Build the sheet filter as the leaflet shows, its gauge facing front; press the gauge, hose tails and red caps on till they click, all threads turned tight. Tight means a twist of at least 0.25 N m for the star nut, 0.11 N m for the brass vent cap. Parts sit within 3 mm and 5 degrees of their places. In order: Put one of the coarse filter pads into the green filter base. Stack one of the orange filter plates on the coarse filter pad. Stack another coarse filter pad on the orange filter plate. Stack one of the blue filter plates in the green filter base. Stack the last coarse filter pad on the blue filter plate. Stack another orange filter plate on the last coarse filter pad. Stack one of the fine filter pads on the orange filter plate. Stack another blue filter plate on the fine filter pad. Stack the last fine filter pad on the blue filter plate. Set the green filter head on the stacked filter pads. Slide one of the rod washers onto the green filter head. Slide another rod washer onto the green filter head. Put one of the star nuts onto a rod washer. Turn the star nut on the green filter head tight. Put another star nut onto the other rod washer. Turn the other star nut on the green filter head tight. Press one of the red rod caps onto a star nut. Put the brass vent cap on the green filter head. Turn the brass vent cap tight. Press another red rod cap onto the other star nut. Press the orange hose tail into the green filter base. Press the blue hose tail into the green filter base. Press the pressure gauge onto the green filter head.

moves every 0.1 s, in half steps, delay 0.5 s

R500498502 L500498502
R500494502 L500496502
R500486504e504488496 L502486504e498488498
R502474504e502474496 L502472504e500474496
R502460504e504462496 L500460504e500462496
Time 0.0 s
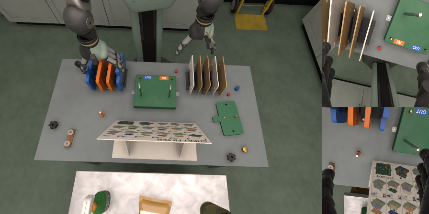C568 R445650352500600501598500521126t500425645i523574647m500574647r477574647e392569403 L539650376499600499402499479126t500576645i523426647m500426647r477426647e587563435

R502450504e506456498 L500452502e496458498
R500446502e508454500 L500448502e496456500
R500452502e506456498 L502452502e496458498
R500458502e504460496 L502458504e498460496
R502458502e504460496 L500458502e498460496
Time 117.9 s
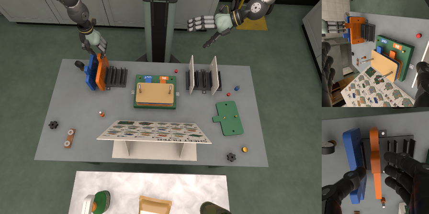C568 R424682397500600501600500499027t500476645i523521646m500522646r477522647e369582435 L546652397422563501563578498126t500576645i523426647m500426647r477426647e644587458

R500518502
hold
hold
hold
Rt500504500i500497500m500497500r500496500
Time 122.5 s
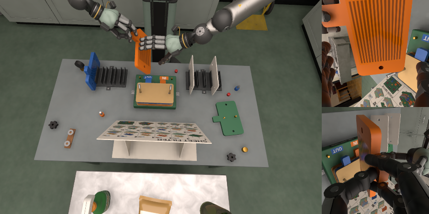C568 R471652397576564489565424500008t500495640i523494642m500521648r477491642e360586453 L494661378416554501554584498126t500576645i523426647m500426647r477426647e617594413

R502496502 L502498502
R506498504 L504498504
Rt500519489m500460477r500503502 L506498504
hold
L502498502
R500496502i500504502m500461477r500503502
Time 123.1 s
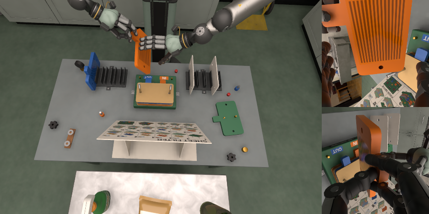C568 R471652397576564489564423500008t500495640i523494642m500521648r477491642e360586453 L494661378416554501554584498126t500576645i523426647m500426647r477426647e617594413

L498500502502500500500
L490512509510498505500e490510493
L483524515519498511500
Ri500505503 L475532517521498511500
L469530514518496509500
L469524512510496507500
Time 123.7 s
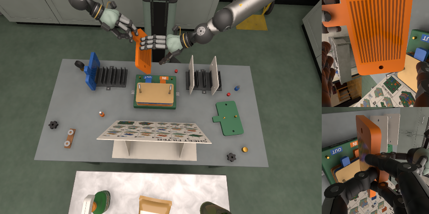C568 R472652397576564489564423500008t500495640i523494642m500521648r477491642e360586452 L495661378416554501554584498126t500576645i523426647m500426647r477426647e618594414

L472516507
L484508505500500500500
hold
hold
hold
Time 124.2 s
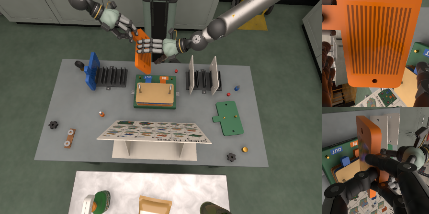C568 R472652397576564489564424500008t500495640i523495642m500521648r477492643e360586452 L489668381412548506548587512126t500576645i523426647m500426647r477426647e614600411

Lt500497500i500504500m500503500r500503500
Ri500506503m500462478 Lt500493500i500507500m500507500r500507500
Lt500490500i500510500m500510500r500510500
Lt500490499i500510499m500510499r500510499
Lt500491499i500509499m500509499r500509499
Li500503500m500504500r500504500
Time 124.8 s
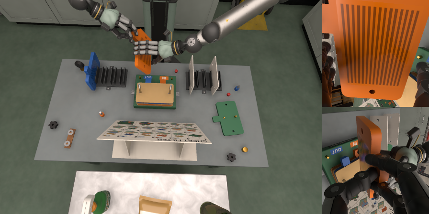C568 R472652397576564489564423500008t500495640i523495642m500521648r477492643e360586452 L485670382412546507547587514126t500576645i523426647m500426647r477426647e611603410

Lt500499501i500502501
Lt500489504i500507502m500507502r500507502
Lt500477504i500514502m500514502r500514502
Rt500519490i500507504 Lt500473503i500515502m500515502r500515502
Lt500472502i500518501m500518501r500517501
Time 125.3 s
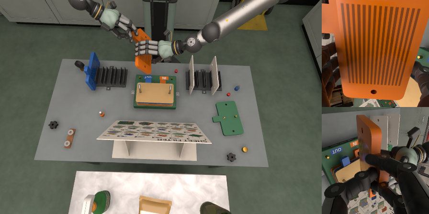C568 R472652397576564489564423500008t500495640i523495642m500521648r477492643e360586452 L485670382412546507547587513107t500564645i523439646m500439646r477439646e611603410

Lt500471501
Lt500471500
hold
Lt500472501i500516501m500516501
R502498502t500509495i500503501m500479491r500501500 Lt500474501i500515501m500515501r500515501
Rt500500499i500500499m500499500r500501500 Lt500476502i500514501m500514501r500514501
Rt500499500i500501500m500501500 Lt500477502i500513501m500513501r500513501
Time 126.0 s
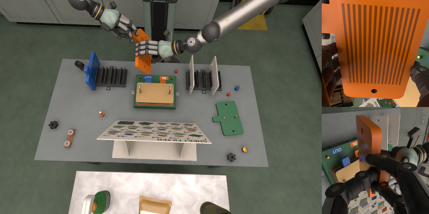C568 R472652397576564489565424500008t500496641i523495643m500522648r477493643e360586452 L485670382412547507547587514104t500563646i523441647m500441647r477441647e611603410

Rt500499500 Lt500478502i500512501m500512501r500512501
Rt500499500i500502500m500500499r500502500 Lt500480502r500511501
Rt500499500i500503501r500503501 Lt500481502i500511501m500511501
Rt500495500i500508501m500503499r500508501 Lr500510501
Rt500486502i500519503m500505498r500517502 Lt500482502i500510501m500510501
R496488502t500483503i500525503m500508498r500526502 Li500509501r500509501
R486472499t500482503i500533504m500510498r500534502 Lt500483502m500509501
